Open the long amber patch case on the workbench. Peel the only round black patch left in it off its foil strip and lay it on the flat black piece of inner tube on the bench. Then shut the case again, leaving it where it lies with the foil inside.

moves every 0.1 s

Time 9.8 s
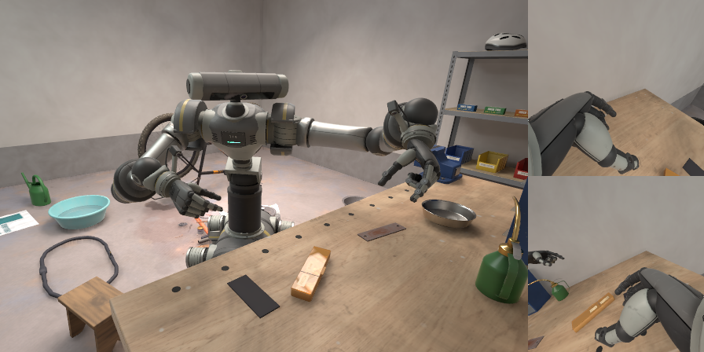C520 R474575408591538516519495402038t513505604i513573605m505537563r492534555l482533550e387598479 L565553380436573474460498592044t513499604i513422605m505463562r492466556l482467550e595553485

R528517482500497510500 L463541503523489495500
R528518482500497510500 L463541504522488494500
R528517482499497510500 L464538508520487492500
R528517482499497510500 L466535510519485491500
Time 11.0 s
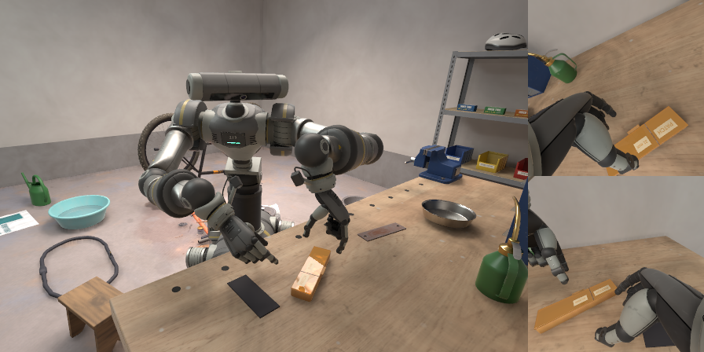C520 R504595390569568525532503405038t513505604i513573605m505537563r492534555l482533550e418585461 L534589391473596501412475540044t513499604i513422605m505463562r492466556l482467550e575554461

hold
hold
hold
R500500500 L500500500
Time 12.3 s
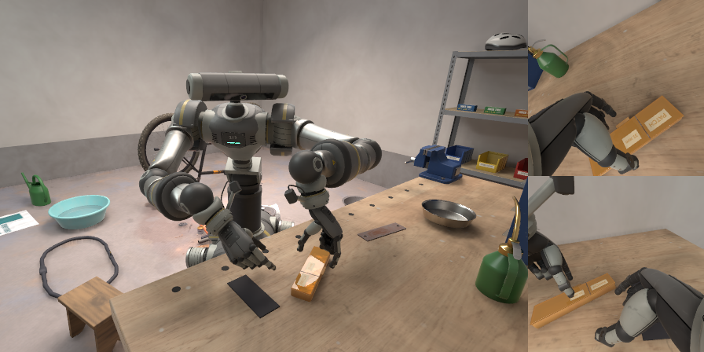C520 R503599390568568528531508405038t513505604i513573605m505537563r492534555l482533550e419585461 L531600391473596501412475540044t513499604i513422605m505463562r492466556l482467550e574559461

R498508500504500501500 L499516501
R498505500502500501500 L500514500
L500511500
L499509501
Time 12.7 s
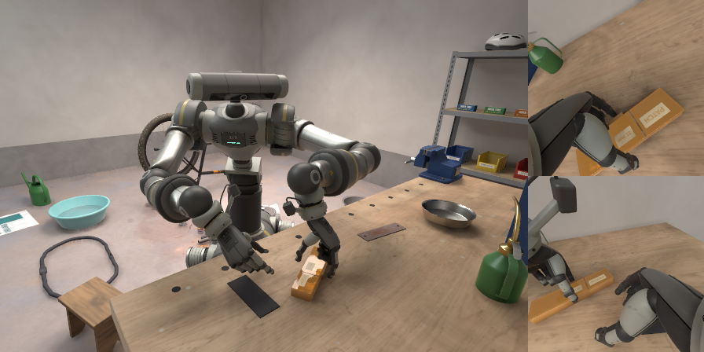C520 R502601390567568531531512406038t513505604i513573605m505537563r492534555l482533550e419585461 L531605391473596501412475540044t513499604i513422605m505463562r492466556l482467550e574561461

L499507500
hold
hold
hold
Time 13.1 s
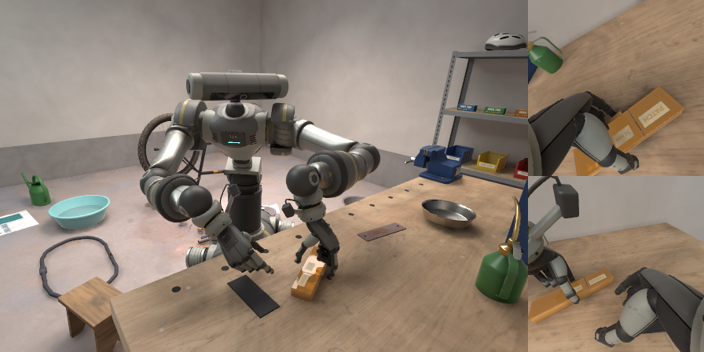C520 R502601390567568531531512406038t513505604i513573605m505537563r492534555l482533550e419585461 L531607391474596500412476540044t513499604i513422605m505463562r492466556l482467550e574562461

Li500499501
hold
hold
hold
R501499498
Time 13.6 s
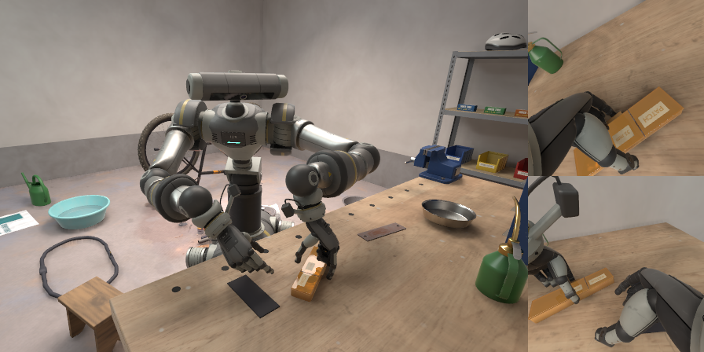C520 R502601391567568531531512406038t513505604i513573605m505537563r492534555l482533550e419585461 L531606391474597500412476540044t513499604i512423606m505463562r492466556l482467550e574562461

hold
hold
Li501498499
hold
L500505501t500496500i501500499
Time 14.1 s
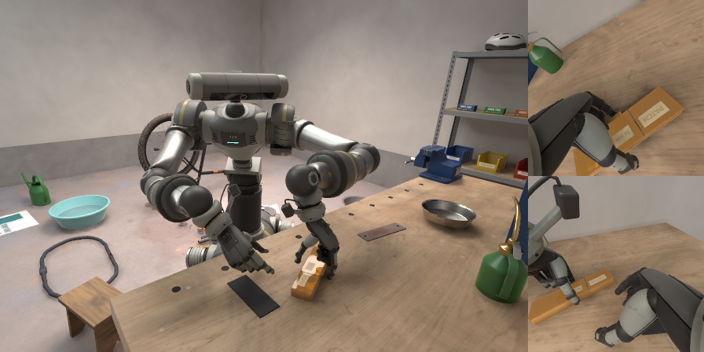C520 R503601390567568531531512406038t513505604i513573605m505537563r492534555l482533550e419585461 L531607391474597500412476540044t513499604i512422605m505463562r492466556l482467550e574562461

L500503501t500493500i500504500e501497501
L500501500t500490500i500508500
L499500500t500490500i500511500
L499499501t500497500i500507500
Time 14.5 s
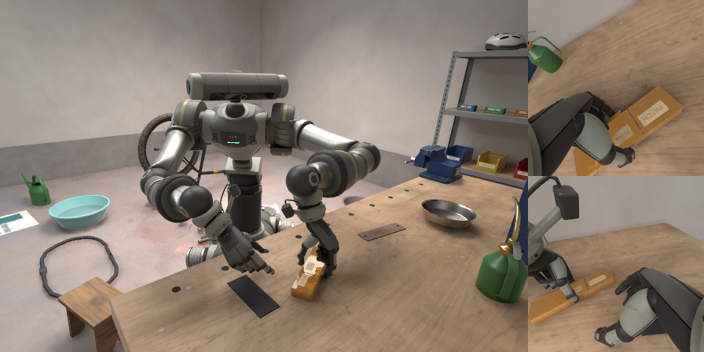C520 R503601390567568531531512406038t513505604i513573605m505537563r492534555l482533550e419585461 L530607392473596501412475540030t513489604i513431605m505463562r492466556l482467550e574561461

L500498500500500500500t500498500i500506500
Lt500498500
L500500500t500497500i500505500
Lt500492499i500508499m500500498r500500498l501500498
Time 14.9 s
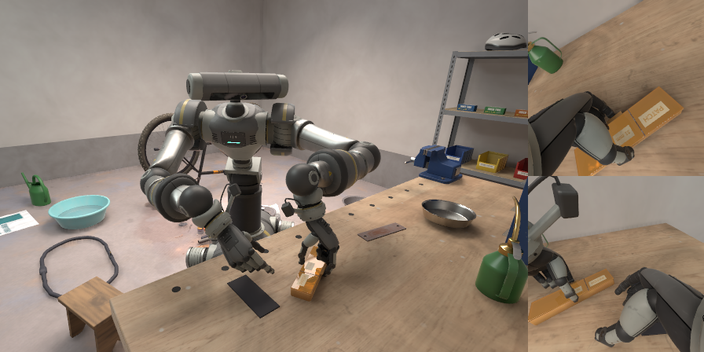C520 R503601390567568530531512406038t513505604i513573605m505537563r492534555l482533550e419585461 L530606392473596501412475540028t513489604i513434605m505463562r492466555l482467550e574561461

Lt501489499i501512499m500500497
L500501501500503500500i501511499r500500497
L501501502500508500500t500487498i501513498m500500497l501500498
L502501504500512500500i501512498m500500497r500500498
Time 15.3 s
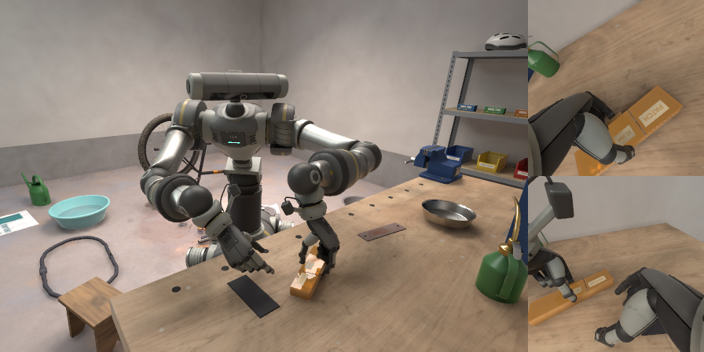C520 R503601390567568531531512406038t513505604i513573605m505537563r492534555l482533550e419585461 L531606392473596503415475547025t514487604i512436605m505463559r492466553l483467547e575561462

L502501504500513500500t499488499i501510499r500500498l500500498
L501503504501513500500t499492499m500500497r500500498l500500498
L501503504500513500500t498494500i501505500r500500498
L502503504500513500500t497496500i501504500r500499498l500499499
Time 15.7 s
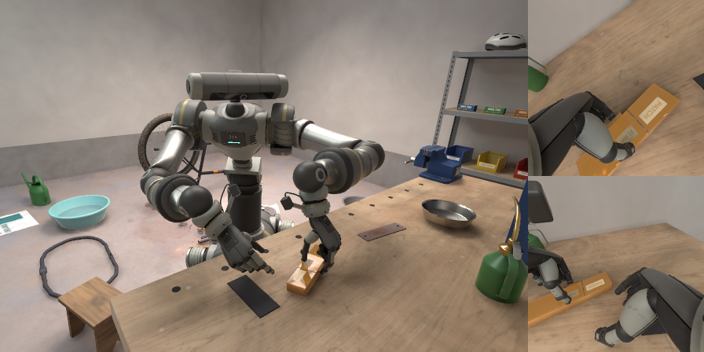C520 R503601390567568531531512406038t513505604i513573605m505537563r492534555l482533550e419585461 L531606394474596508426475563022t516485605i512438605m505463555r492466550l482467545e579561465

L502502504500513499500t496497500i501503500
L501503504500513499500t496498500i501502500m500500502r500499500l500500501
L502503504500513500500m500500503r500500502
L502503505500513500500t496498500i501501500m500500503l500501502
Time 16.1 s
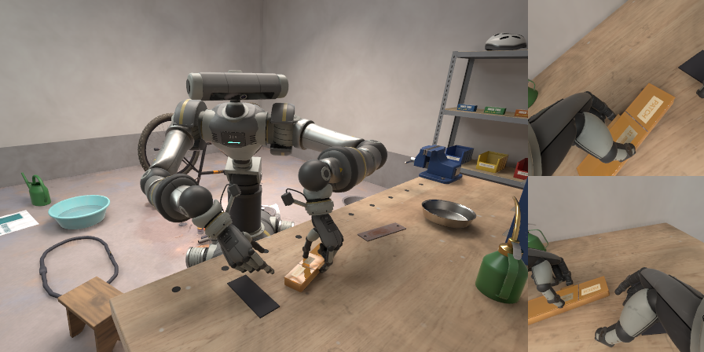C520 R503601390567568531531512406038t513505604i513573605m505537563r492534555l482533550e419585461 L532606396476596512440475576024t516486605i513438605m505463557r492465551l482467546e582561468

L502503505500513499500i500501500m500500502r500501502e507497506
L502503504500514499500t496498500m500500502r500500502l500500502
L502503504500514500500
L502503504501513500500t496498499m500500502
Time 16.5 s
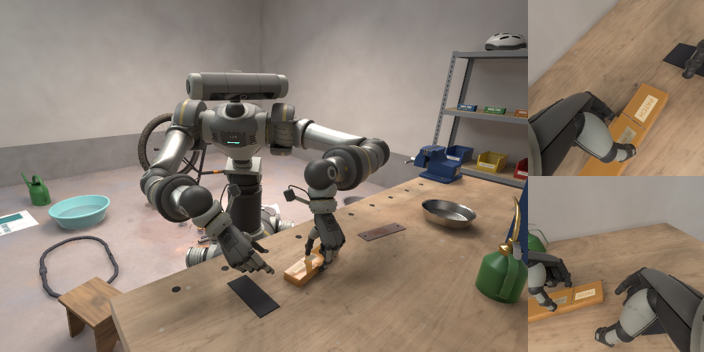C520 R503601390567568531531512406038t513505604i513573605m505537563r492534555l482533550e419585461 L532606398479596516454475585025t516487605i512437606m505463559r492466553l482467548e585560470

L501503504500513500500r500500501
L501502504500513500500
L502502505500513499500i500501500l501500501
L502502503500510499500t497498500
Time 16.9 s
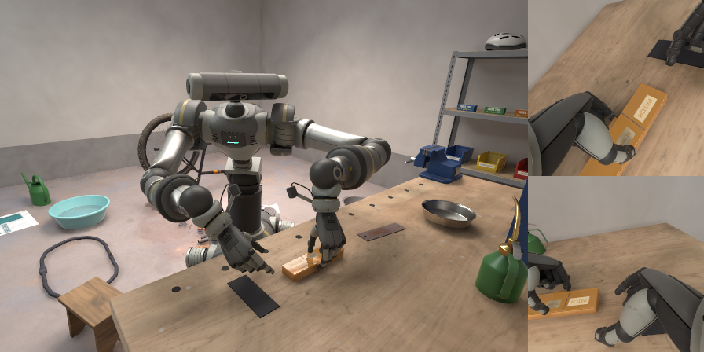C520 R503601390567568531531512406038t513505604i513573605m505537563r492534555l482533550e419585461 L533606400483596521472475593025t515488604i512436606m505463561r492466554l482467549e587560473

L501502502500505500500t498498500
hold
hold
L500500500
L500499501499499499500t499499500i500501500
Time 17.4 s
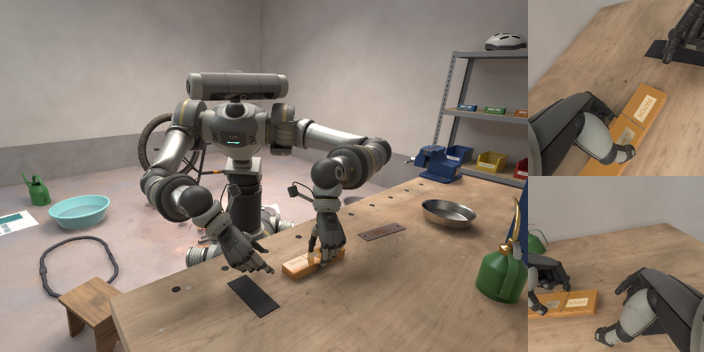C520 R503601390567568531531512406038t513505604i513573605m505537563r492534555l482533550e419585461 L533606400483596521475475593026t515488604i512436606m505463561r492466554l482467549e587560473

L500499502497494498500t500501500i500499500
L500499503496490497500
L500500503495488496500t501502500i500498500
L500501503494487495500
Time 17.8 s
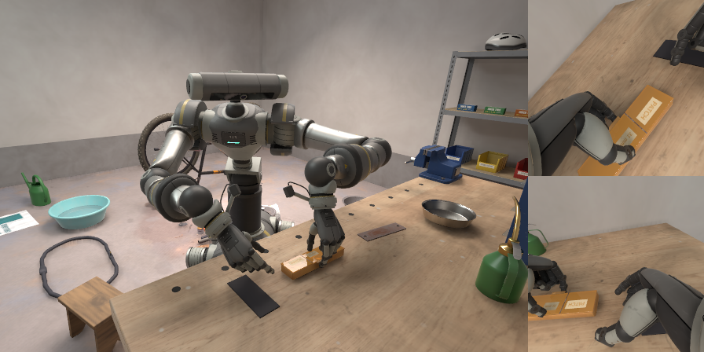C520 R503601390567568531531512406038t513505604i513573605m505537563r492534555l482533550e419585461 L533605401486598514462482591027t515489604i512435606m505463561r492466554l482467549e587560473

L499501504494486495500t501504500i500497500
L499502504495487496500t500508500i500492500e496498495
L499504502496490496500t499512500i500490500m500500501r500500501l500500501
L500505501497493497500t498512500
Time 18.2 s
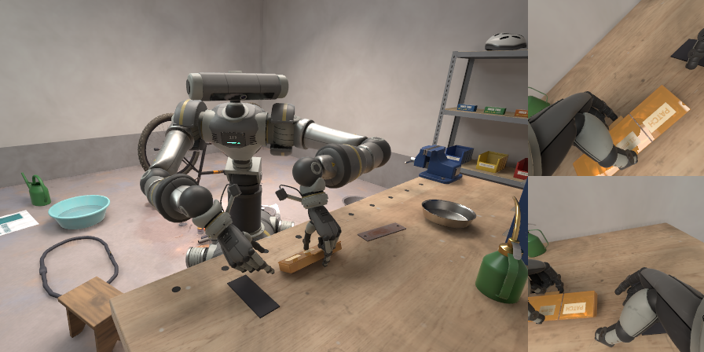C520 R503601390567568531531512406038t513505604i513573605m505537563r492534555l482533550e419585461 L533605402491599504445491583039t514497604i512428606m505463561r492466554l482467549e586560472

L500507501498496499500
L500508501m500500501r500501501
L500504500t500496500
Lt500494500
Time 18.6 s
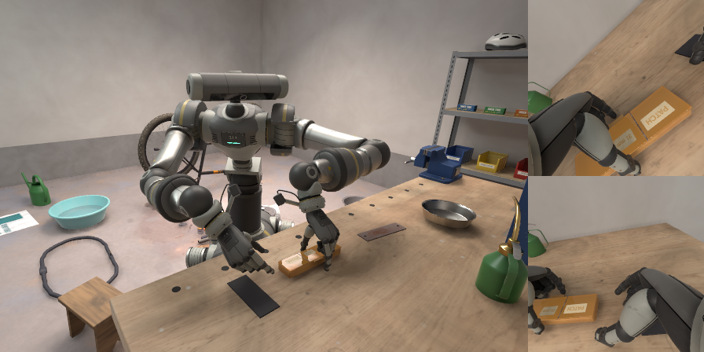C520 R503601390567568531531512406038t513505604i513573605m505537563r492534555l482533550e419585461 L533608402491600502442493581048t513505604i512424606m505463562r492466555l482467550e585561471

Lt500494500
Li501500500
hold
hold
hold
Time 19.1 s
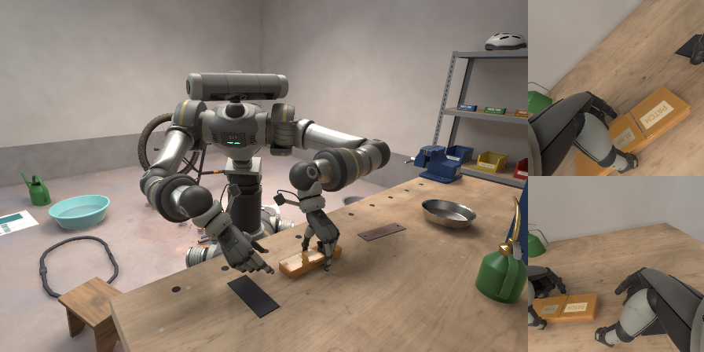C520 R503601390567568531531512406038t513505604i513573605m505537563r492534555l482533550e419585461 L533608402491600502442493581042t513498604i513424606m505463562r492467555l482467550e585561471

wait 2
Lt500496500i500501499
Lt500493500i500505499
Lt500490500i500508500
Lt500489500
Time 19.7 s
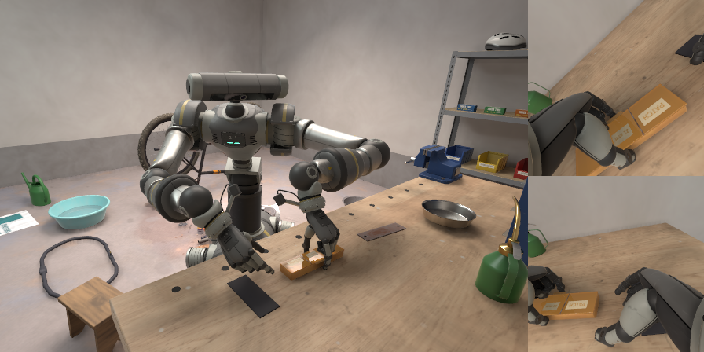C520 R503601390567568531531512406038t513505604i513573605m505537563r492534555l482533550e419585461 L533608402491600502442493581032t513491604i513430605m505463562r492467555l482467550e585561471

Lt500497500i500506500
Lt500497500i500505500
Lt500501500i500502500
Lt500494500i500505500m500500499r500499499l500500499
Lt501489499i501509499m500500497r500500497l500500498
Lt501488499i501510499
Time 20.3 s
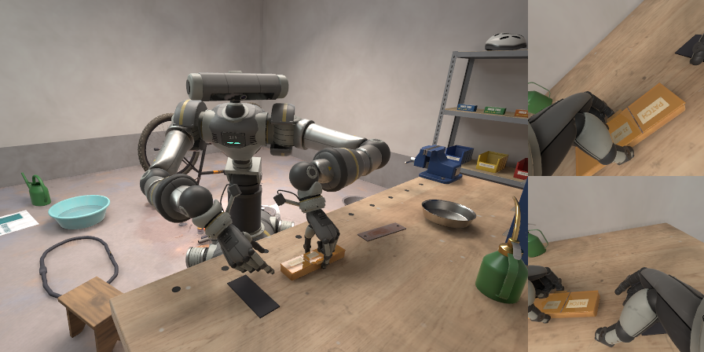C520 R503601390567568531531512406038t513505604i513573605m505537563r492534555l482533550e419585461 L533608402491600502442493581027t513488605i513434605m505463562r492466555l482467550e585561471

Lt501486498i501512498m500500497l501500498
Li501513498m500500497r500500498l501500498
Lr500500498
Lm500500497r500500498l500500498
hold
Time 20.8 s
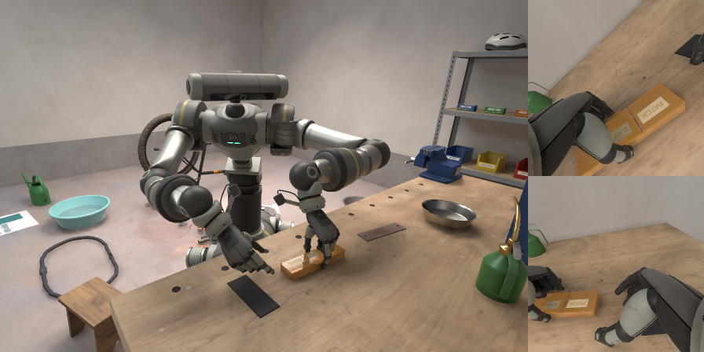C520 R503601390567568531531512406038t513505604i513573605m505537563r492534555l482533550e419585461 L533608402491600502442493581025t513487605i513435605m505463556r492467551l483467546e585561471

Li501512498m500500498r500500498l500500498
L500500500500502500500m500500498r500500498
L500500500500507500500
L500500499500510499500
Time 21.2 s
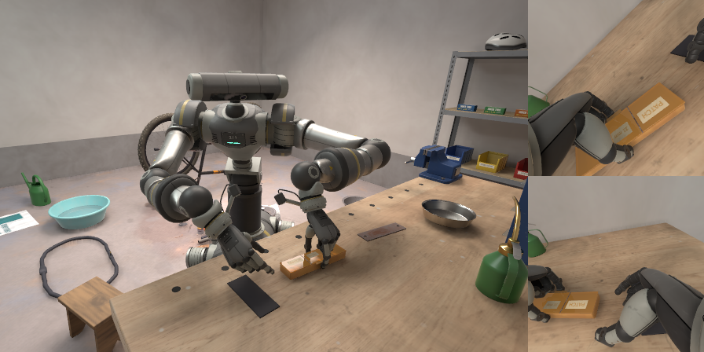C520 R503601390567568531531512406038t513505604i513573605m505537563r492534555l482533550e419585461 L533608402492600503447493585025t513487605i513435605m505463554r492467549l482467544e586561472

L500500499500511500500m500499499r499499499l500499499
L500500499500511500500
L500500499500510500500
L500500499500510500500
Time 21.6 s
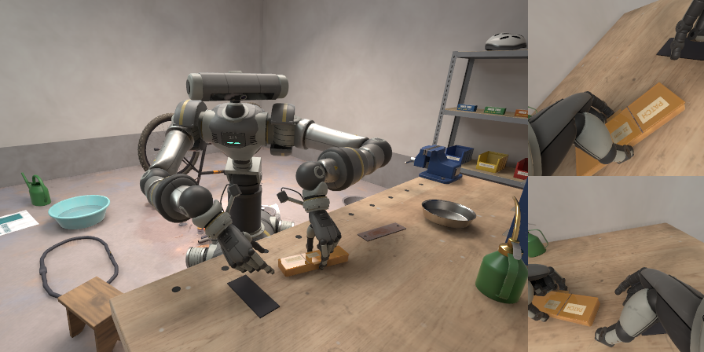C520 R503601390567568531531512406038t513505604i513573605m505537563r492534555l482533550e419585461 L533608402493600504462494592026t513487605i513435605m505462553r491466548l482466544e588561474

L500500499500511500500r500499499l500499499
L500500499500509500500
hold
hold
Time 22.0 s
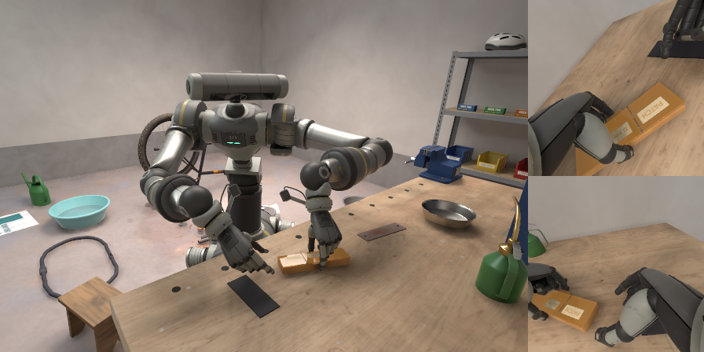C520 R503601390567568531531512406038t513505604i513573605m505537563r492534555l482533550e419585461 L533608401493600505471494596027t513487605i513435605m505462553r492465547l482465543e589560476

hold
Lt500494499i500506499r500499500
Lt501500500i500501500r500501500
Lt500501500i500499500r500501500
Lr500501500
Lt500501500i500499500r500499500
Li500499500r500499500
Lt500505500i500495500
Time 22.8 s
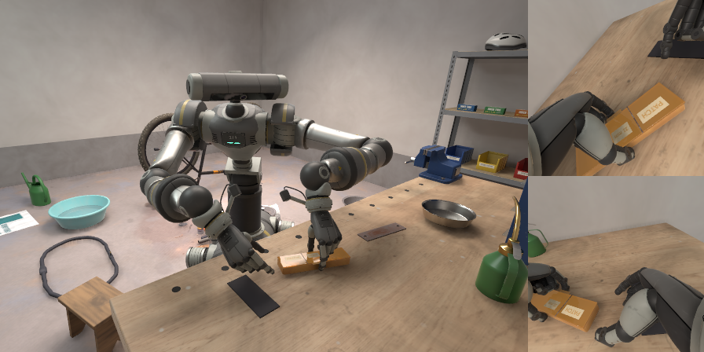C520 R503601390567568531531512406038t513505604i513573605m505537563r492534555l482533550e419585461 L533608401493600505471494595030t513489605i513433605m505462553r492465547l482465543e589560476

Lt500508500i500492500m500501504r500501503l500501501
Lt500508500i500492500m500500505l500502504
Lm500500505r500501506l500501503
Lm500500505l501501505
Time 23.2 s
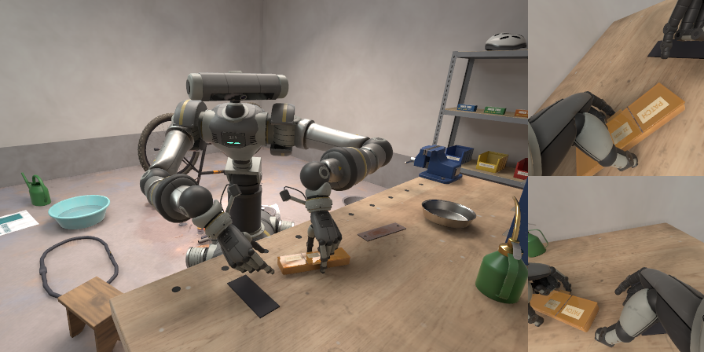C520 R503601390567568531531512406038t513505604i513573605m505537563r492534555l482533550e419585461 L533608401493600505471494595042t513497605i513424605m505463558r492466552l482466546e589560476

Li500499500m500501504
R502502502500501500500 Lm500501503r500500502l500501503
R506506506500502500500 Lm500500502r500500502
R508508508500503500500 Ll500500501
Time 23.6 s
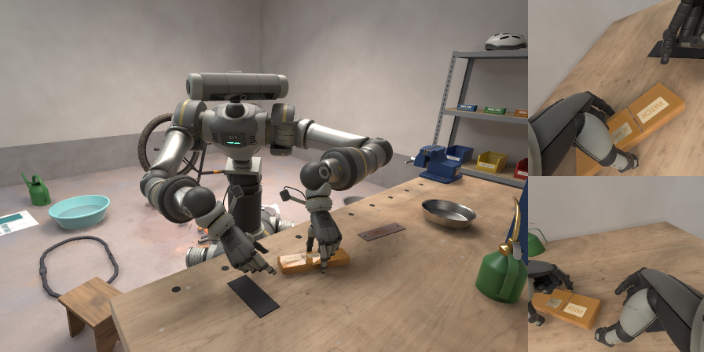C520 R504603392567568529529512405038t513505604i513573605m505537563r492534555l482533550e419586461 L533608401493600505471494595042t513498605i513424605m505463562r492466555l482467549e589560476

R509508508500503500500
R509508507501503500500 L500500499502500501500
R509507506 L500499499505501503500
R510505504500501500500 L500498499507502504500
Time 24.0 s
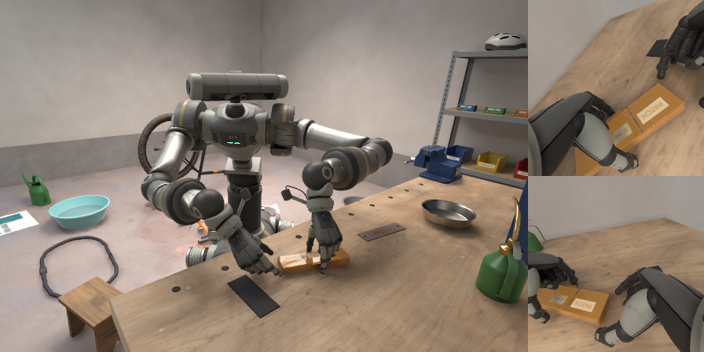C520 R508606394568568527526513404038t513505604i513573605m505537563r492534555l482533550e419589462 L533608401491599508472489595042t513498605i513424605m505463562r492466555l482467550e589560475

R510504503 L501497498507501504500
R509503502 L501498498507501504500
R508503502 L500498499507501504500
R506502502 L500498499505501503500
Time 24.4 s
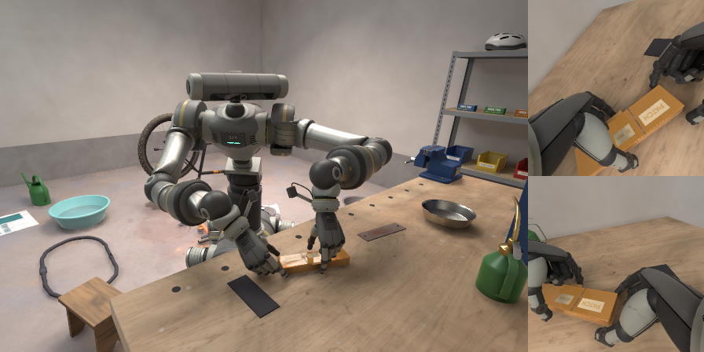C520 R512607396569568527525513404038t513505604i513573605m505537563r492534555l482533550e421590462 L533607401485597519475478594042t513498605i513424605m505463562r492466555l482467550e588560474

R503500501
L499500500501500500500
L499500500
hold
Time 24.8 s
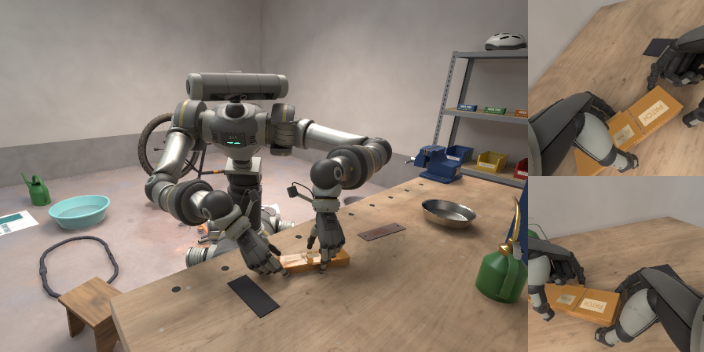C520 R512607396568568527525513404038t513505604i513573605m505537563r492534555l482533550e422590462 L533606401484596521475475594042t513498605i513424605m505463562r492466555l482467550e587560474

hold
hold
hold
R499501500
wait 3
R502499500500499500500t500502500i500495500 L501498500t500497500i500504500
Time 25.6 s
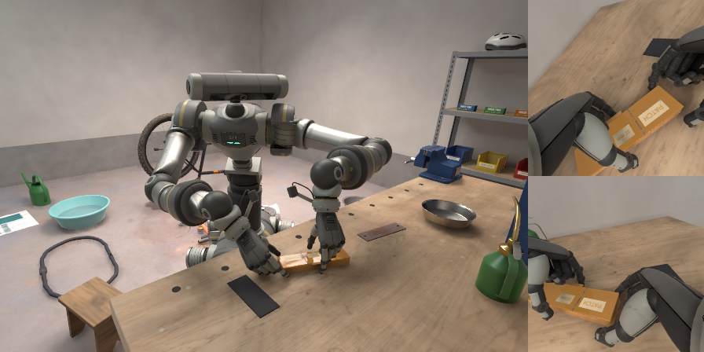C520 R512607396568568527526513404038t513505604i513573605m505537563r492534555l482533550e421590462 L533606401484596521475475594042t513498605i513424605m505463562r492466555l482467550e587560474

R502499500499498500500t500506500i500491500 L501497500500499500500t500494500i500507500
Rt500509500i500489500 Lt500491500i500510500
R500500500t500511500i500489500 Lt500490500i500511500
Rt500510500i500495500 L500500499t500490500i500511500
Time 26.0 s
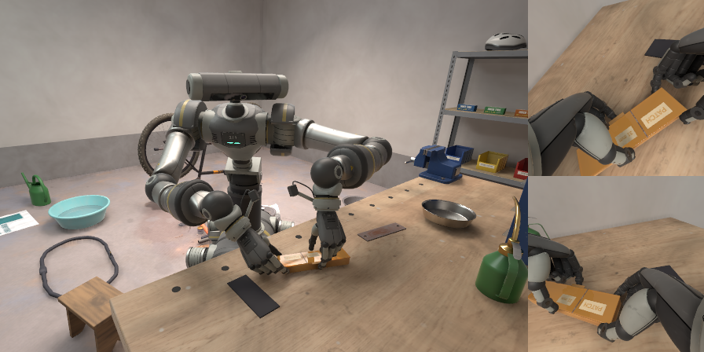C520 R513607396568568528527512404027t513511605i513564605m505537563r492534555l482533550e422590462 L533606401484596521474475593028t513489605i513435605m505463562r492466555l482467550e588560474

Rt501515498i501485497m500500499r500500499l500500499 Lt500491500i500511500
Rt503532491i504469489m500500497r500500497l500500498 Lt500495499i501508499
Rt505544482i506458479l501500498 Lt501478495i503523493m500500498r500500498l500500498
Rm500500497l501500498 Lt503463486i506536483m500500497
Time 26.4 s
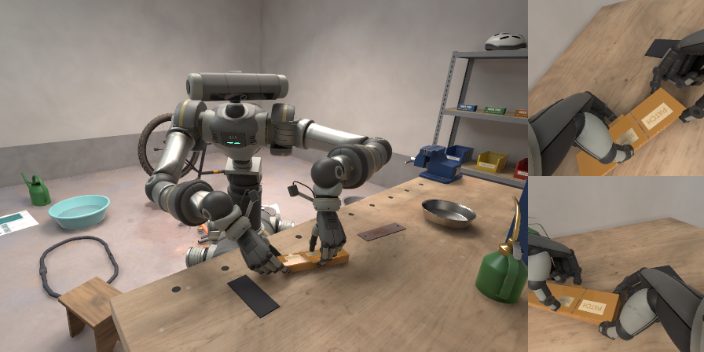C520 R513607396568568527527512404024t512514605i516563605m505537560r492534553l482533548e422590462 L533606401483596521474475593022t513487605i513441605m505463561r492466554l482467549e587560474

Rt506544480i504456477m500500497r500500498l501501498 Lt504457482i506537480r500500497l501500498
Rr500500498 Lt505453478i508540478m500500497l501500498
Rm500500497r500500498l500500498 Lm500500497r500500498
R500501499501500500500 L500500500499500500500t504454477i507540478r500500498l500500498
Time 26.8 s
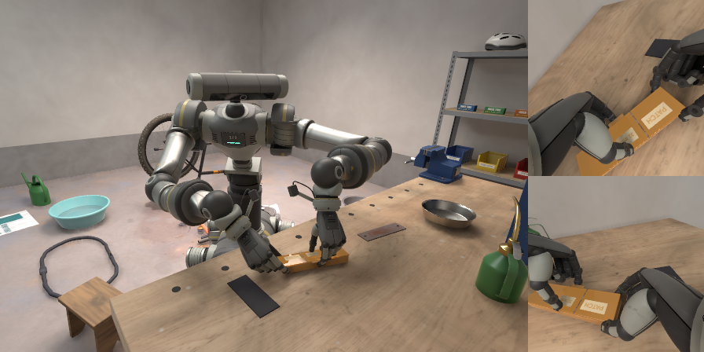C520 R513607396568568527527511404023t510516604i514565605m505537557r492534551l482534546e422590462 L533606401483596522474474593021t514485605i512441604m505463558r492466552l483467547e587560473

Rt509541481i507454476m500500497r500500498l500500498 Lt504455478m500500497r500500498l500500498
Lt504457480i508539480r500500498
L500500500
Rt509541482i507454478m500501498r500501498l500501499 L500499501497500499500t503459481i507539480m500500498r500499498l500499498
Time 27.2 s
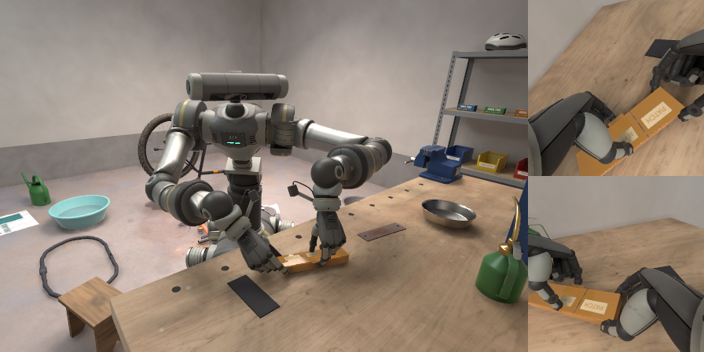C520 R513607396568568528527511404023t511516604i514565604m505537554r492534549l482534544e422590462 L533605401483596521474475593020t514484605i512440604m505463555r492467550l482467545e587560474

L500498501494500498500t503460482i507538481m500500498e504496505
L500498501491500498500t503460483i507538482
L500498502490500498500m500499499r499499499l500499499
Rt509540483i506455479r500501499l500500499 L500499502490500498500t503461483m500499499
